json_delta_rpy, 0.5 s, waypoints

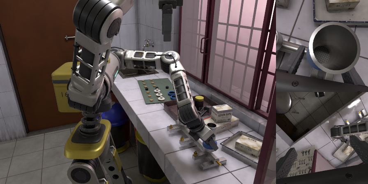R 303 -157 1396, 0 0 -100, 0 100 0, 110. L 498 -41 915, 50 25 -83, 45 -89 0, 69. Base. Camera 267 -850 1506, -7 91 -40, 100 6 -4

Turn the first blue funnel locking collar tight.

{"right": {"position": {"x": 0.0, "y": 0.1, "z": 0.0}}, "left": {"position": {"x": 0.1, "y": -1.5, "z": -0.1}, "rotation": {"roll": 0.1, "pitch": -0.2, "yaw": 15.3}, "grip": 0.48}}
